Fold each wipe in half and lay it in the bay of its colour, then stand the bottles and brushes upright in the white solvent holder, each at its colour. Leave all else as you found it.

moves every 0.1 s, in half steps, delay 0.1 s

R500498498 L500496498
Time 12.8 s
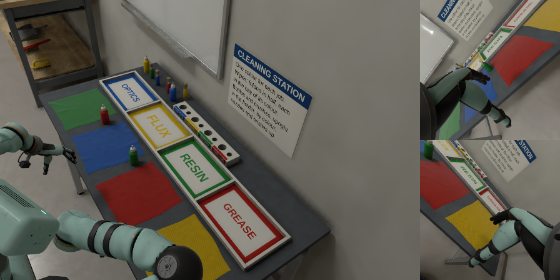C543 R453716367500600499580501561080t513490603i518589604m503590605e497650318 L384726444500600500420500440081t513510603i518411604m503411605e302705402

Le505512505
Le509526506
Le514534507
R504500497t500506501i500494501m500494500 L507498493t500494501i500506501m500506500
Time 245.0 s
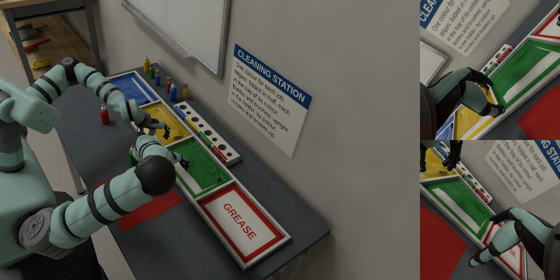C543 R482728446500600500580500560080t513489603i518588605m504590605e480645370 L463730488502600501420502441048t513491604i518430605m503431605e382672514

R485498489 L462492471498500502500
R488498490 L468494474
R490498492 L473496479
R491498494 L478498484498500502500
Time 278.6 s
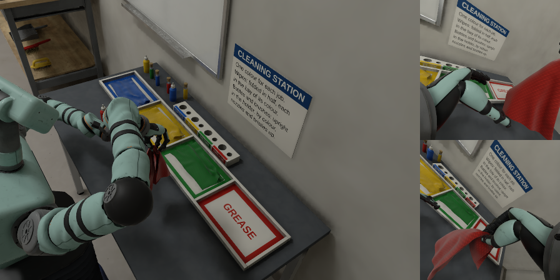C543 R471682430500600500582500557002t512531604i517543606m503549605e471633343 L449719460557531424420500440081t512510603i518411604m503411605e344721518

R500498500500518500500
R500496500500522498500
R500498498500526498500
R500498498502528500500
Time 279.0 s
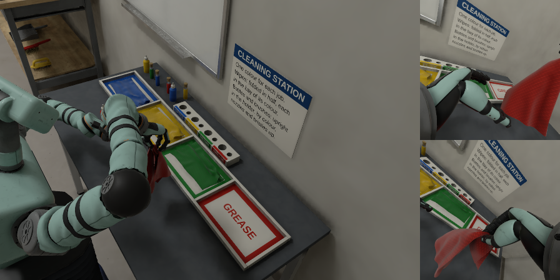C543 R472682431500600500590500544002t512531604i517543606m503549605e470631347 L449719460557531424420500440081t512510603i518411604m503411605e344721518

R500496500502532500500e496494529
R500496500500534500500
R500498498500532500500e498496533
R500498498500532500500
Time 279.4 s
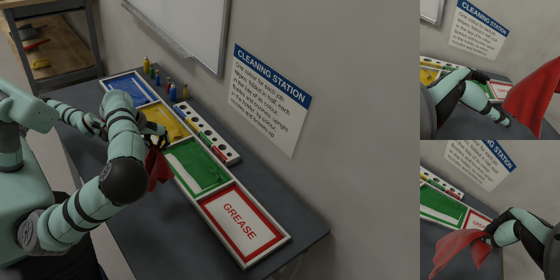C543 R472682431500600501598500521002t512532604i517543606m503549605e468629352 L449719460557531424420500440081t512510603i518411604m503411605e344721518

R500498498500532500500
R500498500500532500500
R500496500500532500500
R500496500500532500500
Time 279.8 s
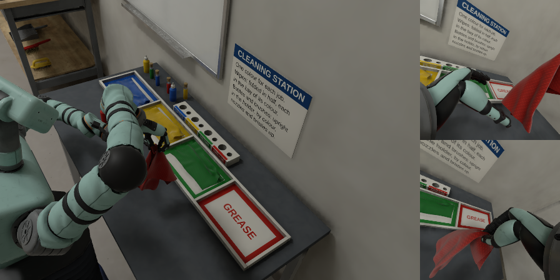C543 R472683431500600501600500496002t512532604i517543606m503549605e466627359 L449719460557531424420500440081t512510603i518411604m503411605e344721518

R502498498500534500500
R502498498500534500500
R500498500500532500500
R500498500500532500500
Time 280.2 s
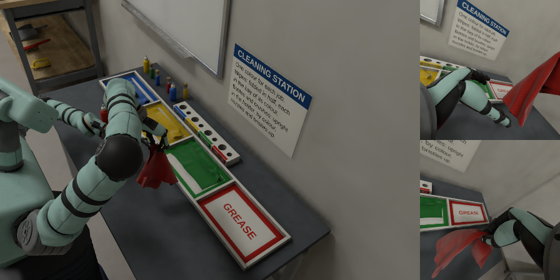C543 R472683431500600501596500471002t512532604i517543606m503549605e463626365 L449719460557531424420500440081t512510603i518411604m503411605e344721518

R502496498500532498500
R502496498500530498500
R500498498500528500500t501503500
R500498498500526500500
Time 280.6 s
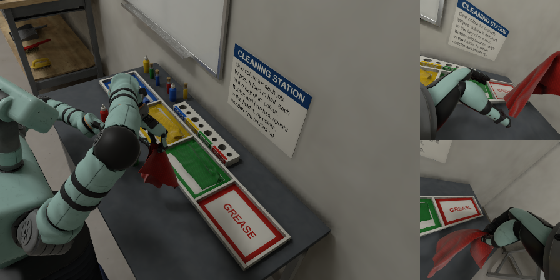C543 R473682432500600500586500449002t512532604i517543606m503549605e461625370 L449719460557531424420500440081t512510603i518411604m503411605e344721518

R500498498500522500500
R500496498502518500500
R500498498500514500500t501502499
R502498498500512500500
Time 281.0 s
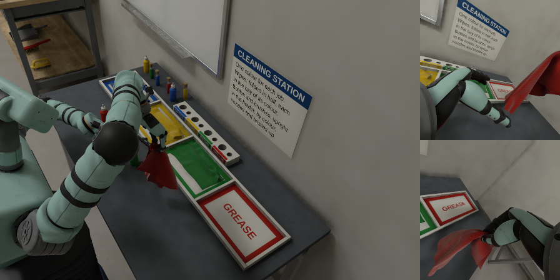C543 R473682432500600501576500435001t512532605i518544606m503549605e460625373 L449719460557531424420500440081t512510603i518411604m503411605e344721518

R501498496500510500500
hold
hold
Rt501502500
hold
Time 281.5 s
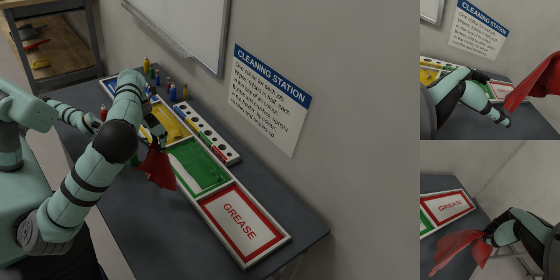C543 R473683432500600500573500431002t512532604i518544606m503549605e459625375 L449719460557531424420500440081t512510603i518411604m503411605e344721518

hold
hold
hold
hold
hold
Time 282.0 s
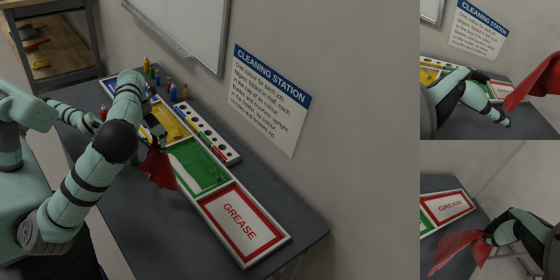C543 R473683432500600500573500431002t512532605i518544606m503549605e459625375 L449719460557531424420500440081t512510603i518411604m503411605e344721518

hold
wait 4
R499498496498498500500 L499498496
R501498496494494501500 L501498496
R503498495492490502500 L501500496
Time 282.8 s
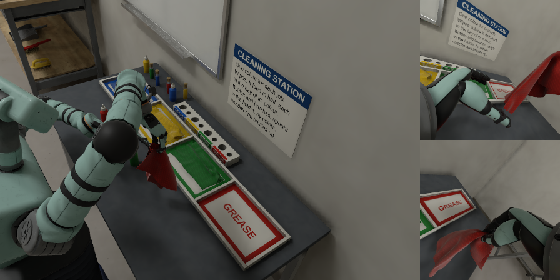C543 R473683432500600499573499432002t512532605i518544606m503549605e459625375 L449719460557531424420500440081t512510603i518411604m503411605e344721518

R503500493490488500500 L501500496
R502502491488488500500 L501500494
R504500491486486501500 L501500494
R506500491484484499500 L503500495
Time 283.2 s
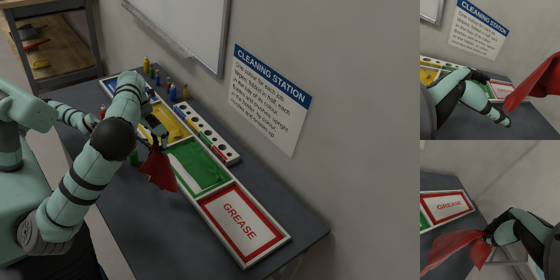C543 R474683431500600491579495438002t512532605i518544606m503549605e458624376 L449720460557531424420500440081t512510603i518411604m503411605e345722517

R506502491482482500500 L503500495
R504504491480480502500 L503502493
R506504491478478502500 L503502493
R506504489478476500500 L503502493
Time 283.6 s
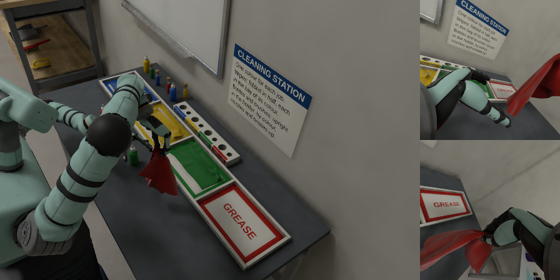C543 R476684429501597477586488451002t512532605i518544606m503549605e455623378 L450720459557531424420500440081t512510603i518411604m503411605e346723517

R506504489478476500500e500504508 L503502493
R506504489478478500500e508508509 L503502493
R508504488478478500500e504506507 L505502493
R506504489480478502500 L505502493
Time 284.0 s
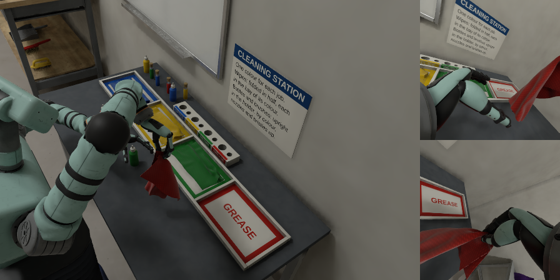C543 R477686427506592461594481470002t512532605i518544606m503549605e454624380 L451722458557531424420500440081t512510603i518411604m503411605e347725516

R506504489480478502500 L503500493
R506502489478478500500e500502508 L503500493
R504504489478478500500e507506507 L503502493
R504506489478478500500e505506505 L503502493
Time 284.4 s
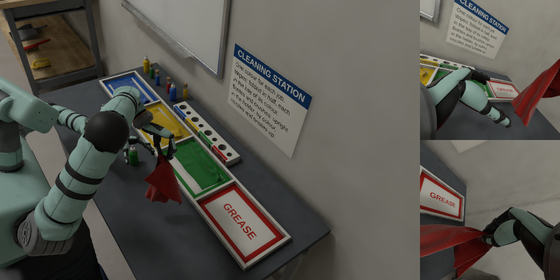C543 R479687424513584448597479490002t512532605i518544606m503549605e454623380 L452723457557531424420500440081t512510603i518411604m503411605e348726516

R506506489478478500500 L503502493
R506504489478476502500 L503502493
R506502489478476502500 L503502493
R506504487478478500500 L503502493
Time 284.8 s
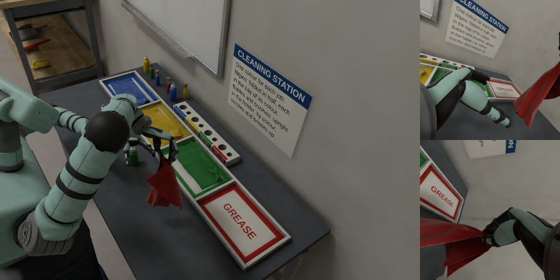C543 R481688422523574437597480512002t512532605i518544606m503549605e454624380 L453724456557531424420500440081t512510603i518411604m503411605e349728515

R506506487478478500500 L503502493
R506506489478478502500 L503502493
R504506487480478502500 L503502493
R504504487480480502500 L503500493
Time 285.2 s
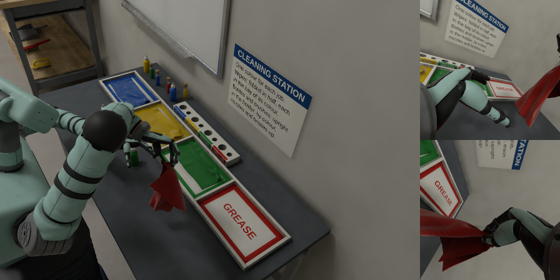C543 R483689420534563430594485531002t512532605i518544606m503549605e453623380 L454725456557531424420500440081t512510603i518411604m503411605e350729514

R504502489482482502500 L503500493
R504504489482482502500 L503500495
R504504489484484501500 L503500495
R502502491486486501500 L501500496
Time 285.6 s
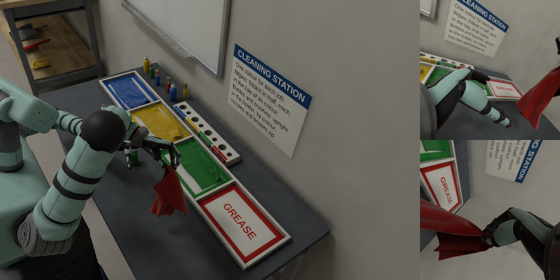C543 R484691417544552427588492547002t512532605i518544606m503549605e452622379 L454726455557531424420500440081t512510603i518411604m503411605e351730513

R502500491488488500500 L501500496
R502500491490488500500 L501500496
R501500494492490500500
R501500494494494501500 L501498496
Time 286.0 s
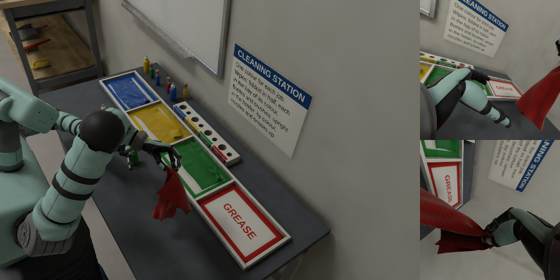C543 R485691416551545427583497556002t512532605i518544606m503549605e452622378 L455726454557531424420500440081t512510603i518411604m503411605e352731513

R501500494496496501500
hold
hold
R498496498500500500500
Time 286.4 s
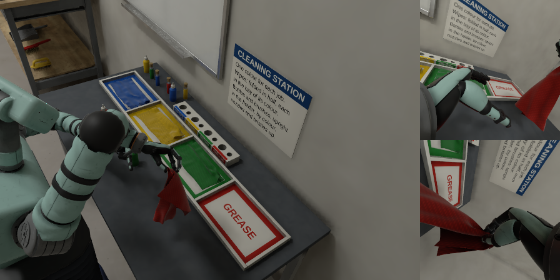C543 R486692415554543428580499559002t512532605i518544606m503549605e452622378 L455726454557531424420500440081t512510603i518411604m503411605e352731513

hold
hold
hold
hold
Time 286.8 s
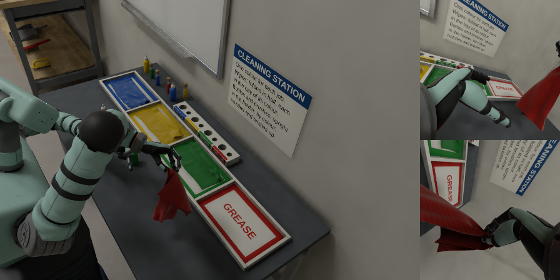C543 R485692415554543427580499559002t512532605i518544606m503549605e452622378 L455726454557531424420500440081t512510603i518411604m503411605e352731513

hold
hold
hold
hold
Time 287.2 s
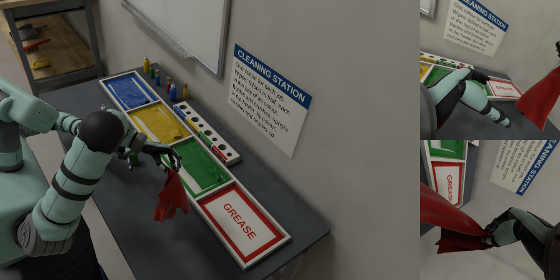C543 R485692415554543427580499559002t512532605i518544606m503549605e452622378 L455726454557531424420500440081t512510603i518411604m503411605e352731513

hold
hold
hold
hold
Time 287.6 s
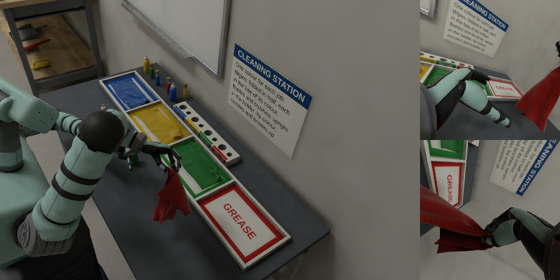C543 R485692415554543427580499559002t512532605i518544606m503549605e452622378 L455726454557531424420500440081t512510603i518411604m503411605e352731513

hold
hold
hold
hold
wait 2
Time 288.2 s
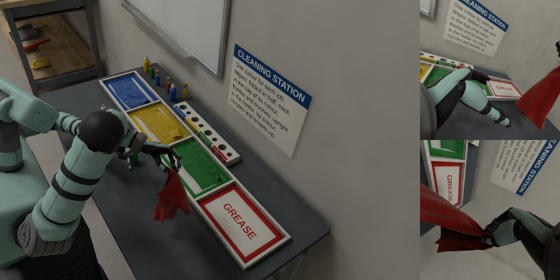C543 R485692415554543427580499559002t512532605i518544606m503549605e452622378 L455726454557531424420500440081t512510603i518411604m503411605e352731513

hold
hold
hold
hold
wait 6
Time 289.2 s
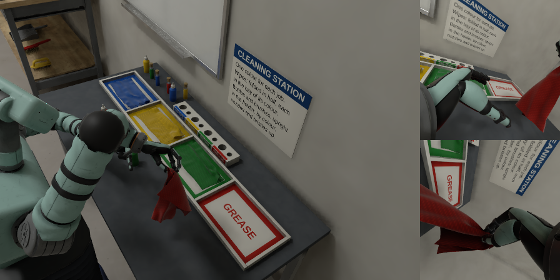C543 R485692415554543427580499559002t512532605i518544606m503549605e452622378 L455726454557531424420500440081t512510603i518411604m503411605e352731513

hold
hold
hold
R500496498504506499500 Lt500499500i500501500m500502500
R500496498508512500500 L500496498t500494501i499506501m500507500
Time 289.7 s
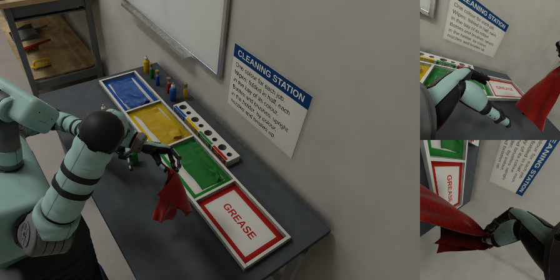C543 R485691415553543427581499559002t512532605i518544606m503549605e452622378 L455726454557531424420500440081t512510603i518411604m503411605e352731513

R500494500513518504500 L500494498t500489501i500511501m500512500
R500492500515522505500 L500492498t500485500i500514500m500512500
R500490500519528504500e517510503 L500492498500498498500t500487500i500511500m500512500e500494502
R500490500521530504500 L498492498t500495500i500501500m500504500e500496502
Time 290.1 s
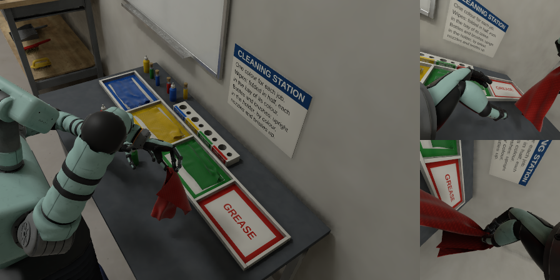C543 R485691416541552425589496546002t512532605i518544606m503549605e453622378 L455726454557531424420500440060t513497604i518425605m503424605e352731513

R502490500522530506500 L498492498t500488500i500508500m500506500
R502492500520530506500 L500492498498498500500t500496500i500503500m500502500
R500490500520530506500 L500488498i500504500m500505500
R500490500522530506500 L500488498500498500500t501491499i500506500m500504500
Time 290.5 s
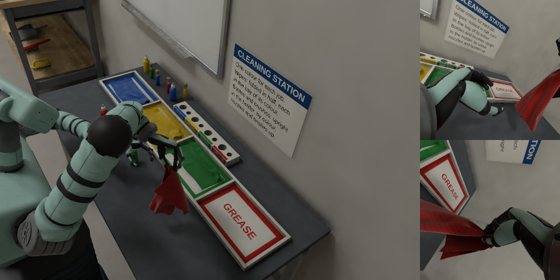C543 R485690416520565427597495522002t512532605i518544606m503549605e456624378 L455724454559530425421500439045t513488604i518431605m503430605e352731513

R500492500521528504500 L500488498t502478496i499514498m500507499
R500492498521530504500 L500490498500498498500t500502500i500500499m500501500
R500492498522530506500 L500490498i500495500
R500492498520530506500 L498488498500498500500
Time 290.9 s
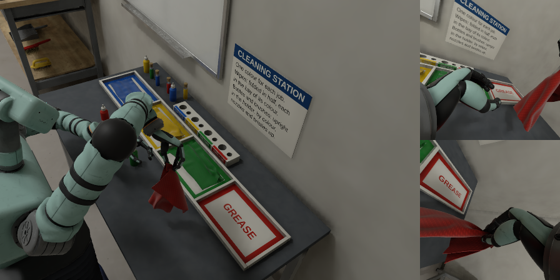C543 R484689417501577436600497498002t512532605i518544606m503549605e458625376 L456722455560529425422500438032t513480604i517437605m503434605e353731513

R500492498519530504500 L498488498500496500500
R500494498521530504500 L500488500m500499500
R498494498521532504500 L500488498500498500500
R498494498519532502500 L500490498500498500500
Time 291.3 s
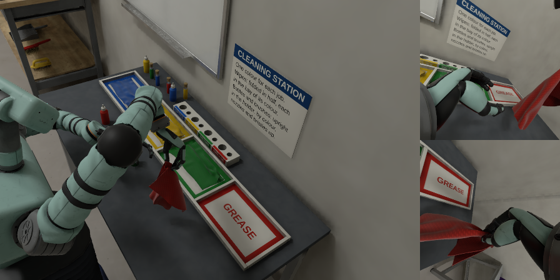C543 R484688418485586451597503475002t512532605i518544606m503549605e461626373 L456720455561529427423500436043t513489604i518433605m503433605e354731513

R500494498519532502500 L500488498500498498500
R498494498519532502500 L500488498500498498500
R498496498516532501500 L500490498500498500500
R497496496516532499500 L498488500500498500500
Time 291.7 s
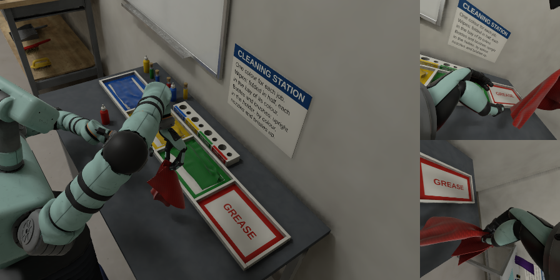C543 R483688419473591469588510453002t512532605i518544606m503549605e465628370 L456719455563529427424501435044t513489604i518433605m503432605e354731513

R496496499516534499500 L498488500500498498500
R496496499516534499500 L500488498500496498500
R498498498514534497500e522518489 L500488498
R496498499513534495500 L500488498498498500500
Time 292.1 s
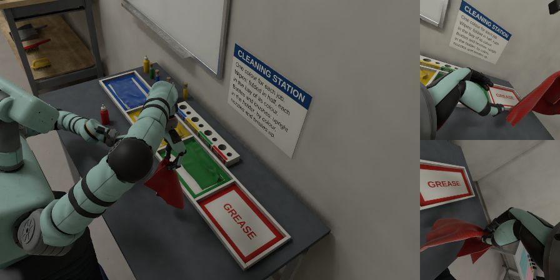C543 R483688419469594488573516433002t512532605i518544606m503549605e468630367 L456717455564528429426501433044t513489604i518433605m503432605e355731513

R496498499511534496500 L500490500
R494496499511536496500 L498490500500498500500
R494496499509536496500 L498488498
R494498499509536496500 L500488498500498498500
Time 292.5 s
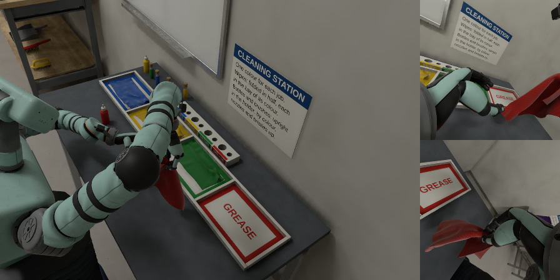C543 R482688420471596505553520417002t512532605i518544606m503549605e472633364 L456715456565528429427500432044t513489604i518433605m503432605e356730513

R494498501509536494500 L500488498500496498500
R494498501509534494500 L498490498
R494496499507534495500 L498488500500498500500
R492498500507536495500 L498488500
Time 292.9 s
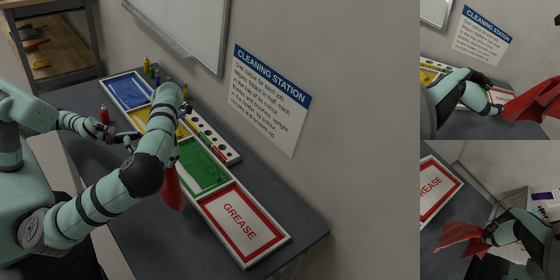C543 R481688421479596519529524408002t512532605i518544606m503549605e474636362 L456713456567527431428500431044t513489604i518433605m503432605e357731512

R492498502507536493500 L500488498500498500500
R494498501507536493500 L500488498500496498500
R492496502507536495500 L498490500
R492496502507536495500 L498490500
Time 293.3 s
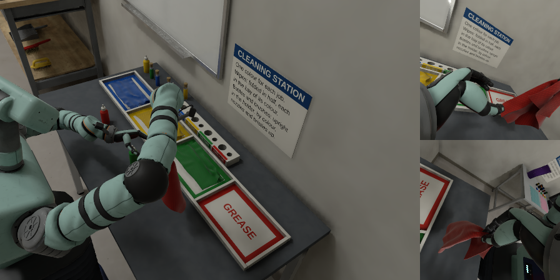C543 R480688422490596528504528404002t512532605i518544606m503549605e477638360 L456711456568527432429501429044t513489604i518433605m503432605e358730512

R492498502507536495500 L500488498498498500500
R492498502507536495500 L500490498
R493498504507536493500 L498492498500498500500
R493498504507536493500 L498492498
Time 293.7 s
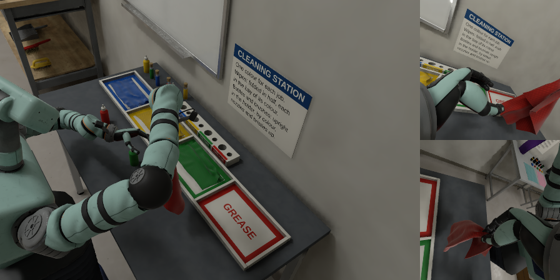C543 R480687423504594534479534408002t512532605i518544606m503549605e479641359 L456709456569526433430500428044t513489604i518433605m503432605e359730512

R492498502507534495500 L498492498
R492498502507532495500 L500492498500498498500
R492498502505526497500 L500492498
R494498501505522497500
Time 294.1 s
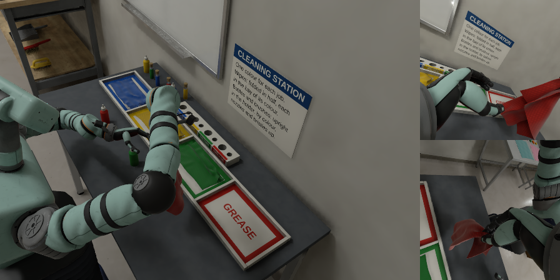C543 R479688424517592536458540418002t512532605i518544606m503549605e481643358 L456708456570526433431500428044t513489604i518433605m503432605e360730512

R496498501504516497500 L498494500
R496498501504510497500
R496496501502506500500
hold
